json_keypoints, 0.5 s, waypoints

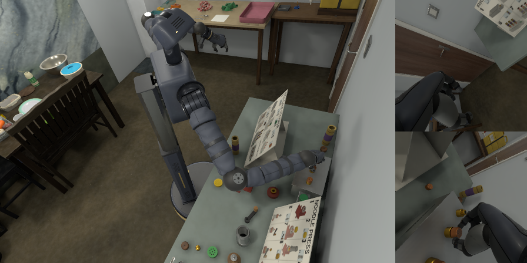R 537 -461 943, 27 -24 -93, 65 76 -1, 10, tips 15 28 124, 16 63 125, 6 45 65, -10 42 58, -22 41 52. L 399 399 1172, 22 36 -91, -85 53 0, 32, tips 15 -15 124, 15 -79 126, 6 -43 74, -10 -41 66, -22 -39 59. Base. Camera -28 -922 1963, 8 67 -74, 95 -28 -15
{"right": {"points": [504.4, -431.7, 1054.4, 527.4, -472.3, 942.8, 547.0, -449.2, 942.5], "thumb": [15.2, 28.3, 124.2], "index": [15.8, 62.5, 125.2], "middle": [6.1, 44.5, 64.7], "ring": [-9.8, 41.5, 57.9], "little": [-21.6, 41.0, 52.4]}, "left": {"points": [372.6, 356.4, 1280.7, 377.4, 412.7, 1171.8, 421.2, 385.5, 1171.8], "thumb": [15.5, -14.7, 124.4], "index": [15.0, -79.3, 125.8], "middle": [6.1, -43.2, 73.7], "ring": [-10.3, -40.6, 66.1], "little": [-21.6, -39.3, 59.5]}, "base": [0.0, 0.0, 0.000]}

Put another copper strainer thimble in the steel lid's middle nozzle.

{"right": {"points": [504.3, -431.4, 1050.0, 530.6, -468.1, 938.4, 543.6, -452.9, 938.2], "thumb": [16.0, 34.5, 122.8], "index": [15.7, 57.5, 124.2], "middle": [6.0, 44.6, 64.7], "ring": [-9.8, 41.7, 57.7], "little": [-21.0, 40.2, 52.9]}, "left": {"points": [372.6, 356.5, 1280.7, 377.5, 412.7, 1171.7, 421.2, 385.6, 1171.8], "thumb": [15.8, -14.6, 124.4], "index": [15.0, -79.2, 125.8], "middle": [6.1, -43.3, 73.3], "ring": [-10.3, -40.6, 66.2], "little": [-21.5, -39.5, 59.7]}}
